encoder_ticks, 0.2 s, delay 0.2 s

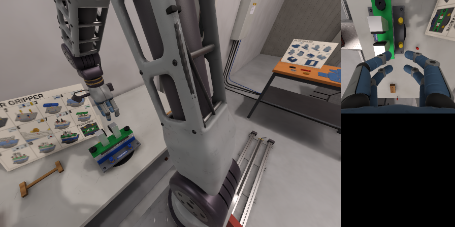R joints -3 16 113 -1 52 4, 736 26 205, -1 -1 -100, 100 0 -1, 28, tips 18 -21 147, 18 22 147, -18 21 146, -18 -21 147. Torso joints 435. Base. Camera 258 129 564, 51 -54 -66, -73 -69 0
2008,2226,3339,2041,2637,2089,28,18,-21,147,18,22,147,-18,21,146,-18,-21,147,435,0,0,2048

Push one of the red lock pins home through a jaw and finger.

2018,2369,3262,2045,2568,2070,24,18,-19,146,18,20,147,-18,20,147,-18,-20,147,435,0,0,2048
